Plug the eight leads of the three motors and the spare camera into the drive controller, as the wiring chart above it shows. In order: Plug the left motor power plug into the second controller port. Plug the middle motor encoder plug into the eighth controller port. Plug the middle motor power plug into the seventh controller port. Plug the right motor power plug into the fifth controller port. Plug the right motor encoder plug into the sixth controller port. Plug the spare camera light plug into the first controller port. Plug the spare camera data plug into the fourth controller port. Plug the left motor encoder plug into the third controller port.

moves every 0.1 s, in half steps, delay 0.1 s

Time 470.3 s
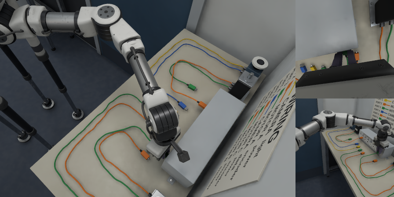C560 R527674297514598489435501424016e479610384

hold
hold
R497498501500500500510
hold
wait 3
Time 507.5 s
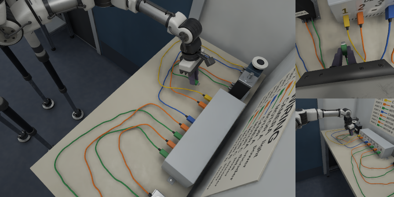C560 R557669364527594480439501421016e468612429

R461502398499508502500e517492468
R476512400499508502500e522500455
R496522412e525510445
R512526433500502500500
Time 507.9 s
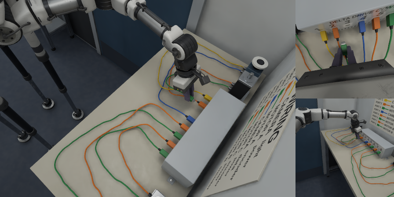C560 R553671346526594479436500423016e472612420

R519524456
R513514478
hold
hold
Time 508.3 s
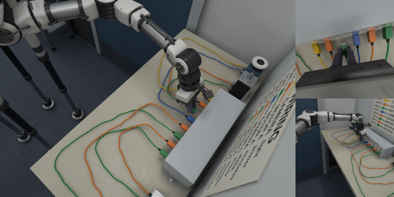C560 R556674340526594479436500423016e475614414

hold
R505498499
R511498497
R513498494
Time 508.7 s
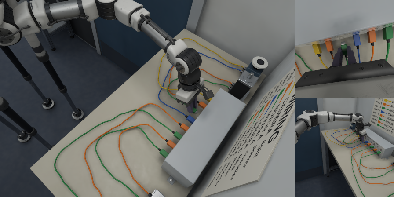C560 R557674340526594479435500424016e475614413

R512500491
R513500487
R515500486
R517498487
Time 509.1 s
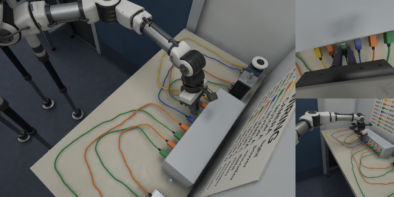C560 R559674338525595479436500424016e476615409

R515500486
R513500489
hold
R501500498
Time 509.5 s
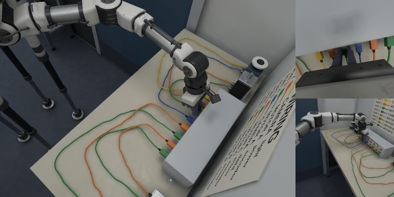C560 R560674337525595480436500423016e477615407

R497500501
R496498502
hold
hold
